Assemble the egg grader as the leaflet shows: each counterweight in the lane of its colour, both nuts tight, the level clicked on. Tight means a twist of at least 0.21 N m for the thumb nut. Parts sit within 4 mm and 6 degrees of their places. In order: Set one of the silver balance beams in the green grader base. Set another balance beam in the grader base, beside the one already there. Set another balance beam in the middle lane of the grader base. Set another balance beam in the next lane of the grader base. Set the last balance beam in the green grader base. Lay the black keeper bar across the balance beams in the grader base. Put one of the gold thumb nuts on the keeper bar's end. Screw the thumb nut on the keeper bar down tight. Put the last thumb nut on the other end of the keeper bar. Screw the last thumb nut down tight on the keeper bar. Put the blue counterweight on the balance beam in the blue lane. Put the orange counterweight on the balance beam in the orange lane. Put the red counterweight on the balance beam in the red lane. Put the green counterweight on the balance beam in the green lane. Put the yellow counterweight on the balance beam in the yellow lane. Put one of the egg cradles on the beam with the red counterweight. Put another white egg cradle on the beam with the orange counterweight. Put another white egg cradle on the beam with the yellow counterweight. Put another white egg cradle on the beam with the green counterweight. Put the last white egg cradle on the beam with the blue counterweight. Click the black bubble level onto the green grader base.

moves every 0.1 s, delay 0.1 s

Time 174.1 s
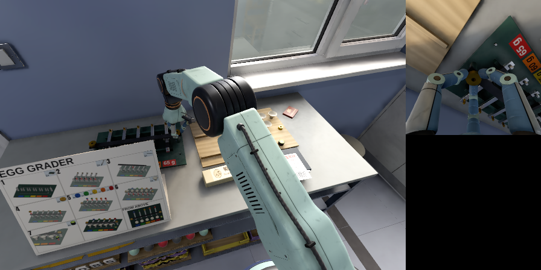C548 R476657394499600500405499468023t500480646i517509646m484510646e516563324 E485548

R500499500500553500500
R500499500500554500500
R500499500500553500500
R500499500500553500500
R500499500500553500500
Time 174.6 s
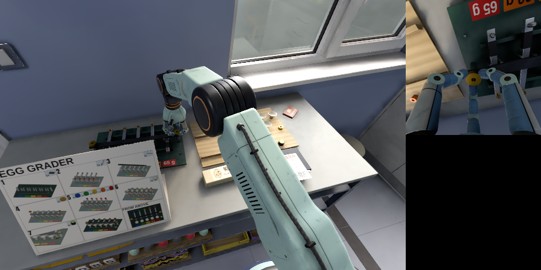C548 R476657394500600500422500563023t500480646i517510646m483509646e516563323 E485548

R500499500500553500500
R500499500500553500500
R500499500500553500500
R500499501501554500500
R500499501501553499500
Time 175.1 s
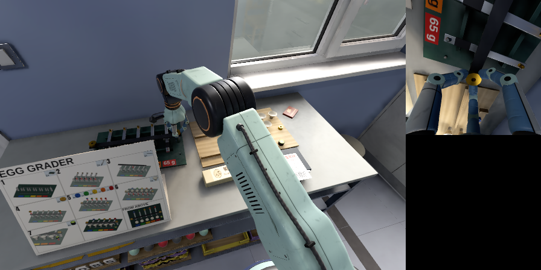C548 R476657394500600500510500600023t500480646i517510646m483509646e515563324 E485548

R500499500500553500500
R500499500500551500500
R501498500500542500500
R501498500500533500500
R500499500500528500500t500515493i481492489m519491490
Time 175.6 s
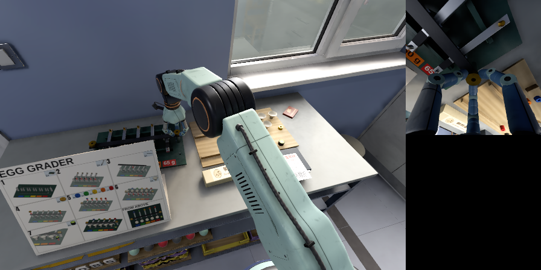C548 R476657394500600500585500552023t500480646i516510646m483509646e515564324 E485548

R500499500500527500500t500513494i483493491m517492491
R501498500501527500500t500512495i484494492m515492492
R501499500501527500500m515490492
R501499500500527500500t500513494i481495491m515489491
R501499500500527500500t500514493i479495489m517487489
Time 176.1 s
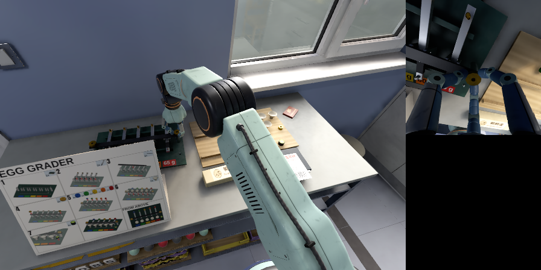C548 R476657394500600500600500503023t500481646i518508646m484511646e515563324 E485548

R500499500500527499500t500516492i476494487m519485488
R500498500500527499500t500517492i475494487m520484487
R501498500500528500500i475495487
R501499499500526500500i474496487m519482487
R501499499500519500500i474498487m518480487
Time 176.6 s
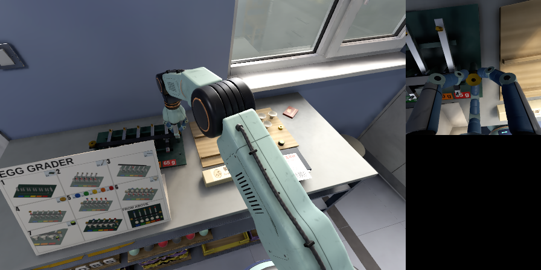C548 R476657394500600500588500453022t500482646i518506646m485513646e515564324 E485548

R500498499500513500500t501516492i473500487
R500498499500510500500t501516492m517479487
R500500500500496500500t501516492i472502487m516478486
hold
Rt501515492i472502486m516477486
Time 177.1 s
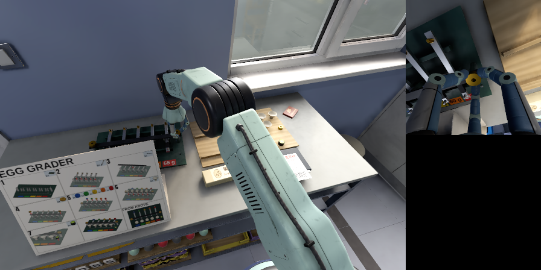C548 R476657394500600499579500439022t500482645i518506646m485514646e515564324 E485548

hold
hold
R500499499500503500500t501516492i471502486m517476486
R500499499500505500500t501516492m517476485
R500500499500505500500t501516492m517475485
Rt501516492
